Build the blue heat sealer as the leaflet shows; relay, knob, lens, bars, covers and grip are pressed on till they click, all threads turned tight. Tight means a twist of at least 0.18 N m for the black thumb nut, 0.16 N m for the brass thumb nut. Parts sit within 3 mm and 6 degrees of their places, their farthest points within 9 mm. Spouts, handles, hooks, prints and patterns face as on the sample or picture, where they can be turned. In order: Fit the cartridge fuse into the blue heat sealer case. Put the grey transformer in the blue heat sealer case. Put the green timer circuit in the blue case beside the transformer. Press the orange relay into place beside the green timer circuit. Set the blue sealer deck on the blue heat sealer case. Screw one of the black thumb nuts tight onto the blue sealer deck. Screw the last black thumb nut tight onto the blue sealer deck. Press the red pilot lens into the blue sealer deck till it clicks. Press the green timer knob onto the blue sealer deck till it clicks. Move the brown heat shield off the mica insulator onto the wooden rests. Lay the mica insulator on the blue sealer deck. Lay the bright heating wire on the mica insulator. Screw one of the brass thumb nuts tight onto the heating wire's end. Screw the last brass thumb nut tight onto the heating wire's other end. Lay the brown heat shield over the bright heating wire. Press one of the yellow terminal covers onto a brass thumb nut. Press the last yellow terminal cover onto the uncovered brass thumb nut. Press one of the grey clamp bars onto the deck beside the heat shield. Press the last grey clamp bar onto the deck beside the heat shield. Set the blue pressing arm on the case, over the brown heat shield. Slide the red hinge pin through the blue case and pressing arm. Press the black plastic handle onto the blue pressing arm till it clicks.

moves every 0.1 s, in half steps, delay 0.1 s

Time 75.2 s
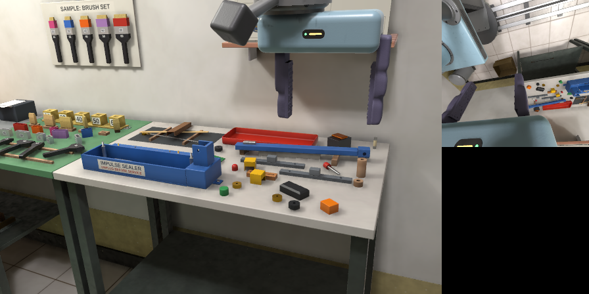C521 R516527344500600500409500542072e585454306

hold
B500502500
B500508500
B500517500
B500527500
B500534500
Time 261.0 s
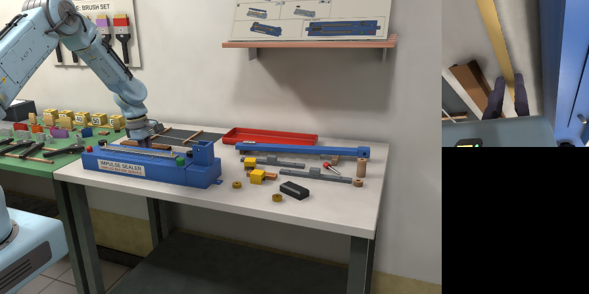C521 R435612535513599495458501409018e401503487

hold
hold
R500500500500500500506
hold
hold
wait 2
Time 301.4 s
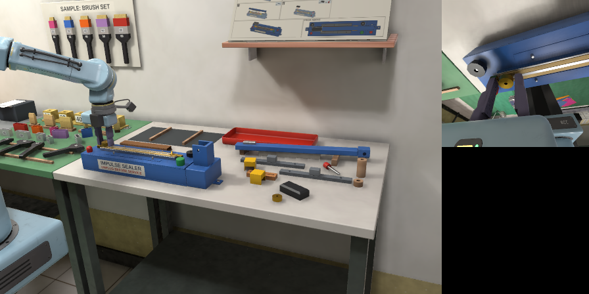C521 R413596521500600501596500472031e344515488

R498498514500384500500
R494498514500384500500
R492500514500384500500
R490500510500384500500e534460488
R488500508500384500500e532462488
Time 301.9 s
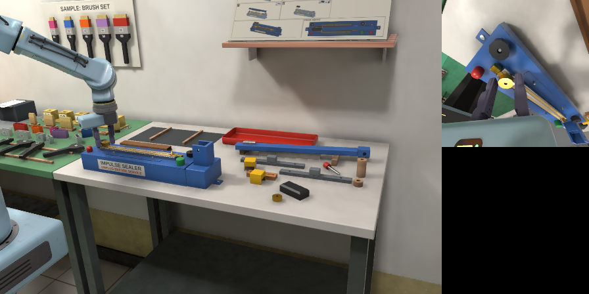C521 R412596525500600501569500573031e354502485

R484500504500384500500e536462486
R484498502500386500500e538462484
R484498498498384500500e538464484
R486500494498386500500e538466484
R488500490500384500500e540468482
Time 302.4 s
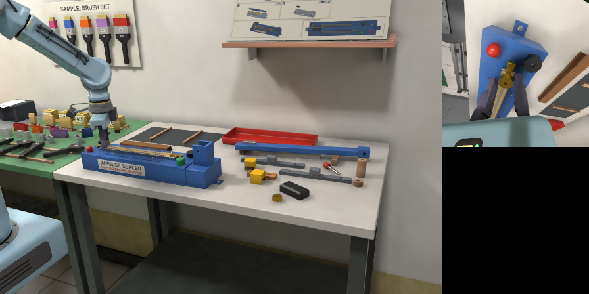C521 R408595525500600499466500594031e365492481

R490500488500384500500e542468482
R492500488500384500500e544470482
R494500486500384500500e546474482
R498500484500384500500e546476482
R502500484500384500500e548480484
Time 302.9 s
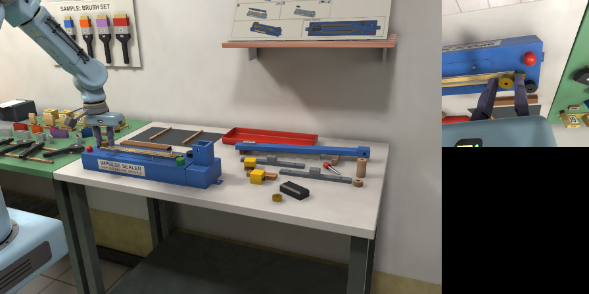C521 R405595522501600499401501511031e377484476

R506500486500384500500
R508500488500386500500
R510500490500386500500
R512500492500384500500
R514498494500384500500
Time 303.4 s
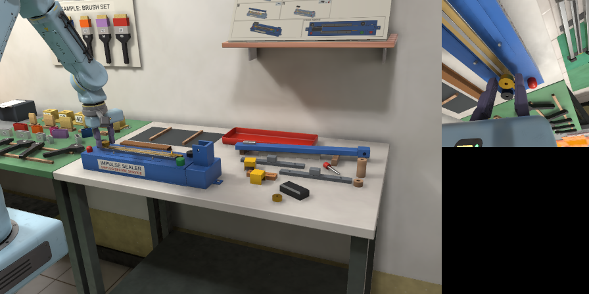C521 R407596519501600500445501416031e391480471

R516498496500384500500e550498488
R516500500500384500500e548502490
R514502504500386500500e550506492
R510500508500408500500
R504500510500434500500
